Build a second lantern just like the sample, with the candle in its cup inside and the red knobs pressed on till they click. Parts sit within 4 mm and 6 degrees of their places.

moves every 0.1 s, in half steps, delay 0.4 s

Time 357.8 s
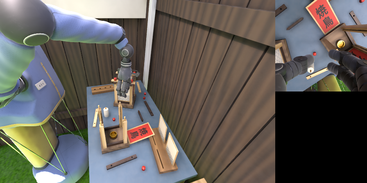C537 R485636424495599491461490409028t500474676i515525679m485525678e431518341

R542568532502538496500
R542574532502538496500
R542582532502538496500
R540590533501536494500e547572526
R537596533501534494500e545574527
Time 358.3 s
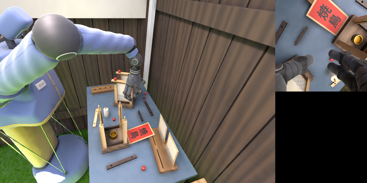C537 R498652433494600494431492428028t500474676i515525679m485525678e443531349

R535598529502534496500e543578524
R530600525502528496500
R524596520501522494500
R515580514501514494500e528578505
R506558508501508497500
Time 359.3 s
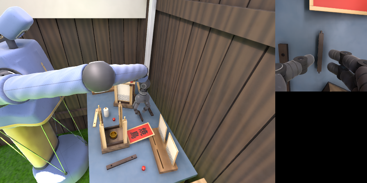C537 R514698445495600498404495471028t500474676i515525679m485525678e464568360

R500538500502500499500
R500540500
R500528500
R498512504
R497502502
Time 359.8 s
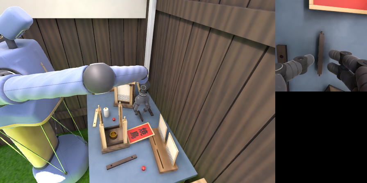C537 R514701445496600499404496471028t500474676i515525679m485525678e465570360

hold
R498498501
Rt500504500i500495499m500495499
Rt500505500i500494499m500494499
Ri500494500m500495500
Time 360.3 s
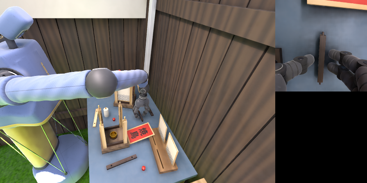C537 R514707445497600499404496471028t500474676i515525679m485525678e466575360

Rt500505500i500495500m500496500
Rt500505500i500495500m500496500
Rt500505500i500495500m500495500
Rt500505500i500495500m500495500
Rt500502500i500495500m500495500
Ri500498499m500499499
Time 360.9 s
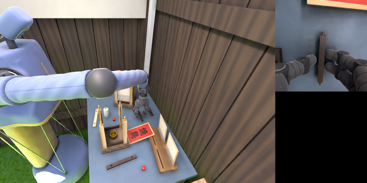C537 R515707445497600499404497471017t500479676i515519678m485519678e466575360

Rt500505497i500496498m500497498
Rt500509496i500494497m500495497
Rt500510496i500493497m500493498
hold
hold
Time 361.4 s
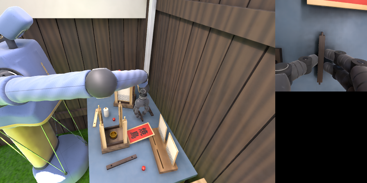C537 R514707445497600499404497471009t500483677i515514679m485515678e466575360

R498476501
R498450501m500493497
R497422502
R496404501e483444500
R494396495
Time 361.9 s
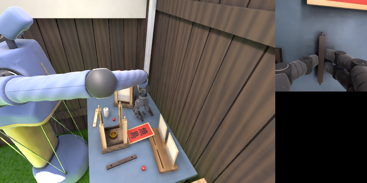C537 R514707445496600499404496471007t500484676i515514678m485515678e466575360

R488394486
R480400475
R476404466
R470408457e464444459
R465412454e459442455
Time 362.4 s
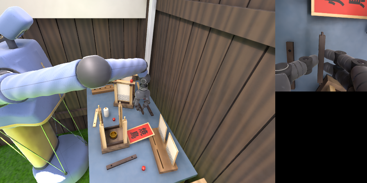C537 R513681443497600500404497471007t500484676i515514678m485514678e460559356

R463416447e448426461
R461420444e444430458
R458422439e447448449
R455428436e449462441
R453434433
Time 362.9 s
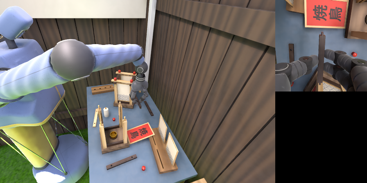C537 R506659432498600500404498471007t500484676i515514678m485514678e451546345

R452438431
R450444428
R449454426e441480436
R454478430e439470450
R459500441e450478459
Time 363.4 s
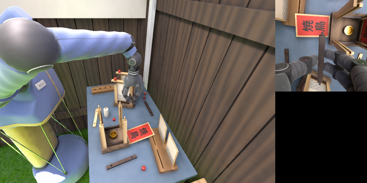C537 R495640414498600500404498471007t500484676i515514678m485514678e436531329

R474516467e480500475
R490524490e502512489
R498516501
R498504504
hold
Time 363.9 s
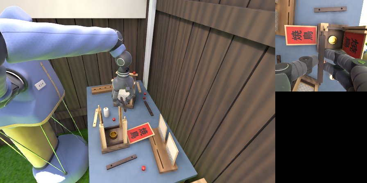C537 R483633396497600500404497471007t500484676i515514678m485514678e419524313

hold
hold
R497500502
R494504502
R494506502
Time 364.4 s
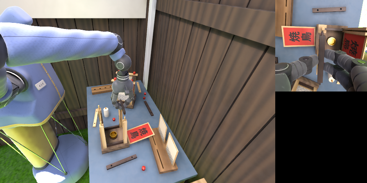C537 R483637395497600499404497471007t500484676i515514678m485514678e419525312

R495506503
R498506504
R499506503
R498506501
R497508502
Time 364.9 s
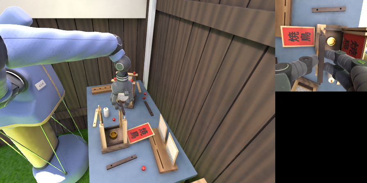C537 R482638395497600499404496471007t500484676i515514678m485514678e419526311

R497508502
R497506502
R497506502
R498508501
R498508501
